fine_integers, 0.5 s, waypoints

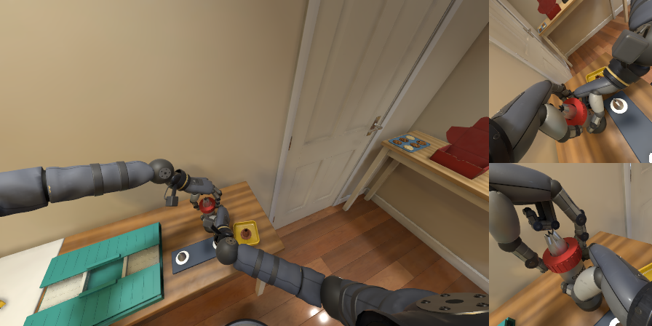R 533 54 971, 57 66 -49, 77 -64 4, 23, tips 15 26 123, 24 62 124, 7 68 125, -10 44 56, -22 41 51. L 520 42 1042, -1 1 -100, -17 99 1, 51, tips 15 -14 124, 25 -80 125, 7 -81 125, -10 -42 56, -22 -41 51. Base. Camera 133 -19 1563, 74 -16 -65, -21 -98 0
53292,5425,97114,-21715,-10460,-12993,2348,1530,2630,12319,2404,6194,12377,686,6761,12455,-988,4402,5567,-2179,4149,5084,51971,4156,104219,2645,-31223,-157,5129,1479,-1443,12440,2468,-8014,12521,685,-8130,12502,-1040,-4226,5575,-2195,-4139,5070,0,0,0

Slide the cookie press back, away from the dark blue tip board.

53280,5503,97143,-21699,-10443,-12979,879,1432,6072,10870,2202,5398,12178,533,4866,11469,-988,4313,5490,-2141,4153,5093,52108,4283,104177,-12086,-28969,-29,3687,1825,-5701,11018,2207,-5785,12045,609,-5857,11821,-1063,-4249,5559,-2118,-4057,5133,-17,-1,-1
